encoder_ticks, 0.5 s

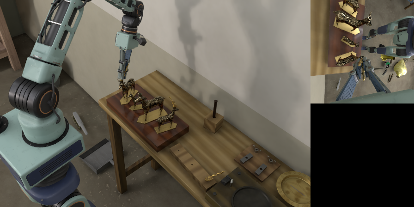R joints -17 44 -2 87 1 72 88, 460 115 200, -39 -11 -92, -88 -25 40, 8. Torso joints 451. Base. Camera -243 -759 1081, 52 50 -69, 69 -72 0
1859,2548,2025,3043,2059,2872,3054,8,451,0,0,2048

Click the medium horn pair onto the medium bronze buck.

1858,2540,2024,3056,2057,2858,3055,24,451,0,0,2048
